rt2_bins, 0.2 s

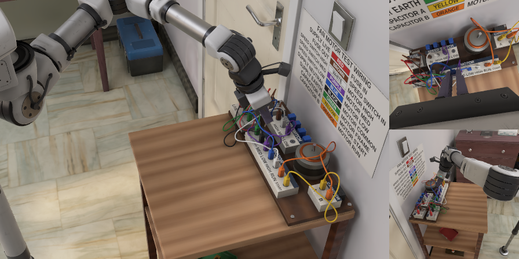R 766 -249 965, 38 -13 -92, -33 -95 -1, 10. Base. Camera 80 -944 1802, 41 61 -68, 83 -56 -1

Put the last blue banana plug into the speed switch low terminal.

0 158 115 120 115 96 131 254 128 128 128
